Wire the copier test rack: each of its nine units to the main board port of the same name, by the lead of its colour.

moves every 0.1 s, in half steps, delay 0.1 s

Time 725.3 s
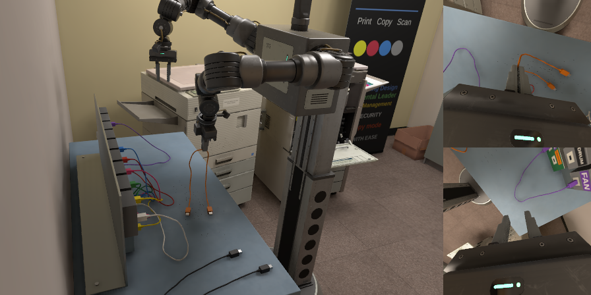C525 R438602624500600492400500496032e460522686 L485656569496596527536527410002e498561496

L477564570508500504500e487560554
L477562570510500504500e491560552
L477562568510500504500
L475562568510500502500
L475562568510500502500
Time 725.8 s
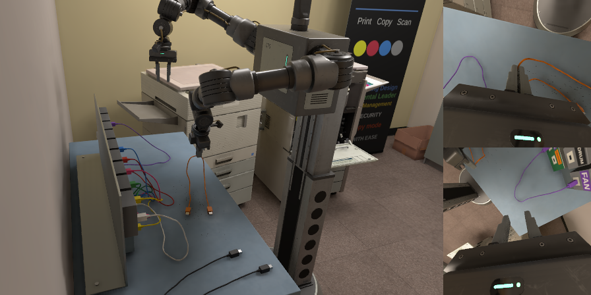C525 R438603624500600492400500496032e460522686 L479672587494594534535534413002e496577510

L475564570510500502500
L477564570510500504500
L477560568508500504500
L479556562506500504500e519564558
L481548554506500502500e521558556
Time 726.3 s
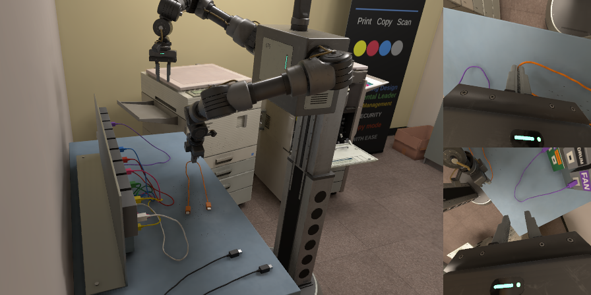C525 R438603624500600492400500496032e460522686 L473687604493591541534541415002e498592526

L487540540e521548546
L488532530e519538540
L494520516e512526524
L496506506500500500530
hold
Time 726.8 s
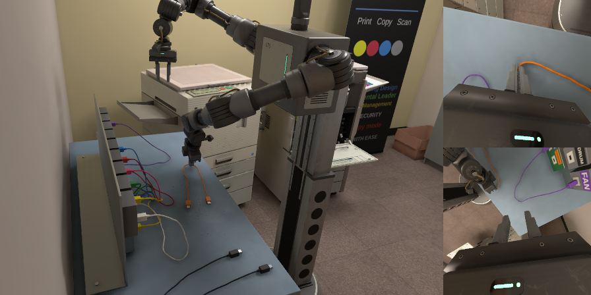C525 R438603624500600492400500496032e459522686 L471694611493590543534542416002e502600534

L500500498
hold
hold
hold
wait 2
L502496498
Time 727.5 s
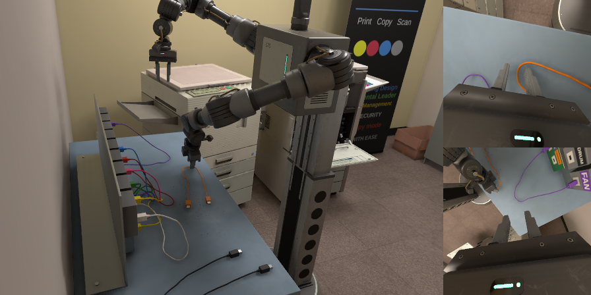C525 R438603624500600492400500496032e459522686 L470694611493590542534542416032e502600534

L502482492
L504464482
L504446474496500500500
L508436470492500498500
L510428470484500494500
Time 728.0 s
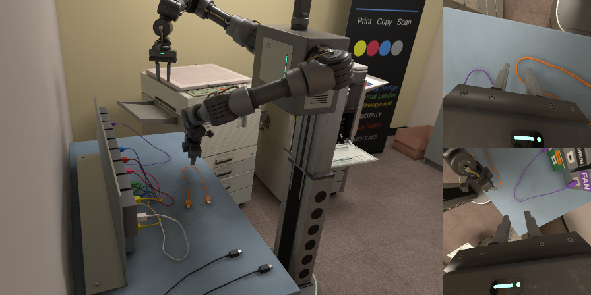C525 R438603624501600492400500496032e459522686 L471684606493591540534540415032e499594527

L511422468478500490500
L512420470474500488500
L512426470472500486500
L512436476476500488500
L508454480480500492500
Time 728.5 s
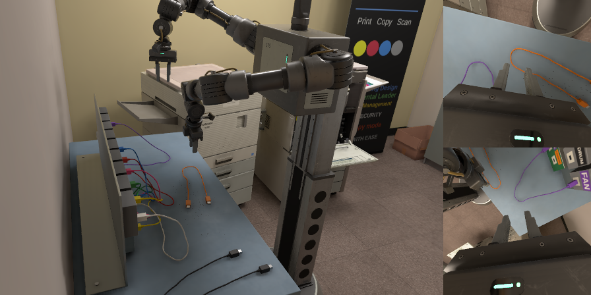C525 R438603624501600492400500496032e459522686 L474666598501598521537519409032e494577530

L506474490
L502490494
hold
hold
hold
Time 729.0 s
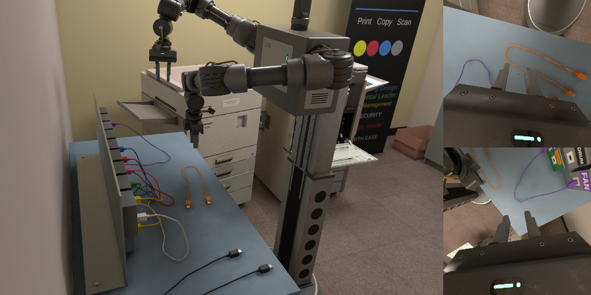C525 R438603624500600492400500496032e459522686 L475663597502599516537514408032e494574532

hold
hold
L500500502
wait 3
R508514482498500500500 L506486480498500498500
R517532460496500500500 L509470458
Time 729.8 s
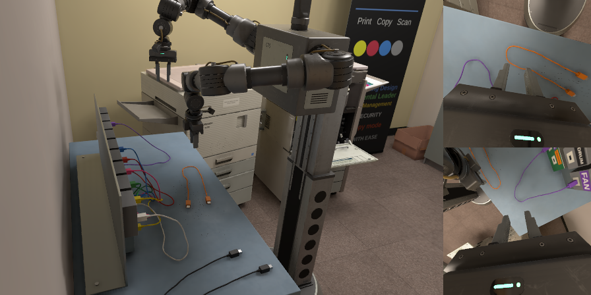C525 R438603624500600492400500496032e459522686 L474663597502599516537514408032e494574532

R527554434494498500500 L513452430496500498500e495458436
R533568415492498500500 L517440410494500498500e497446424
R536576405490498500500 L518430398492500496500e503422420
R540580403488500500500 L520426394492500496500e507416412
R540580403488500500500 L520424394492500496500e517408416
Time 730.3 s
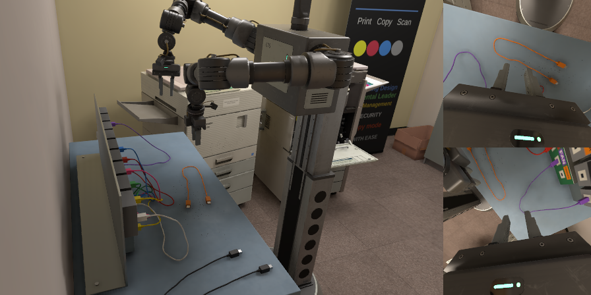C525 R445618606501599486400500495032e451531672 L478649577504599511537509408032e493558513

R542582403488498498500 L524426394492500496500e525408418
R540578401488498500500 L522426392494500494500e533412417
R540580401488498500500 L522430390494502494500
R540584399490500500500 L522436386494502496500
R540582399490500500500e491570410 L522438384494500498500e555428419
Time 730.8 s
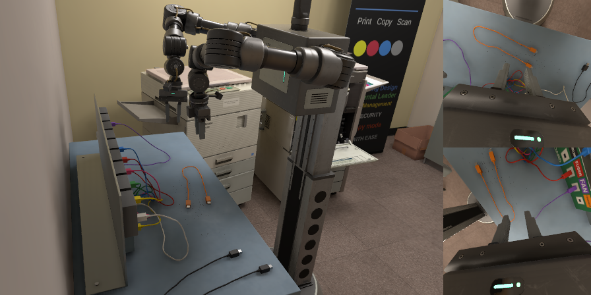C525 R455638582502597476400500494032e444547651 L484631551507600506537503407032e502539492

R540580401488498500500e499572412 L522442384e565426419
R538580405488498500500e505574418 L524446384498500498500e569440421
R540582403488498500500e511582418 L524450382
R538582401488498500500e519580416 L524454380498500498500
R538582401488498500500 L524458378
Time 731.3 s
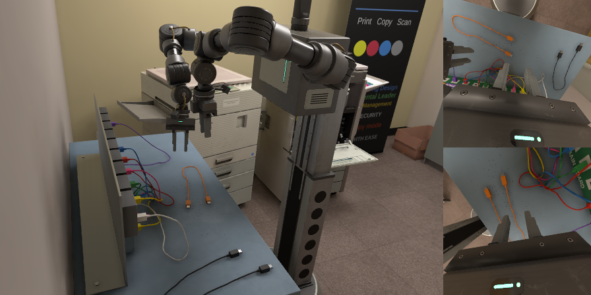C525 R465659557502595468400500493032e446566629 L489618522507600504537501407032e520526470

R536580405490500500500 L524460380e583458441
R535582415490500500500 L524460380e585458449
R527580432492500500500 L522458384e583466453
R515572460 L522460390e575482457
R506556482 L518464398
